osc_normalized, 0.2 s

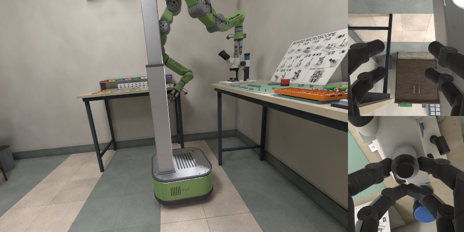R 549 109 1053, -1 0 -100, 45 89 0, 23, tips 18 -20 145, 18 19 145, -18 6 146, -18 -4 146. L -12 205 732, -67 7 -74, -11 -99 0, 50, tips 18 33 147, 18 -33 147, -18 -33 147, -18 33 147. Base. Camera -151 -1167 943, 11 96 -26, 99 -14 -8

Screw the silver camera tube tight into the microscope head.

[-0.003, -0.010, 0.000, -0.001, -0.005, -0.140, 0.87, 0.000, 0.000, 0.000, 0.000, 0.000, 0.000, 0.000, 0.000, 0.000, 0.000, 0.000, 0.000, 0.000, 0.000, 0.000, 0.000, 0.000, 0.000, 0.20, 0.000, 0.000, 0.000, 0.000, 0.000, 0.000, 0.000, 0.000, 0.000, 0.000, 0.000, 0.000, 0.000, 0.000, 0.000]
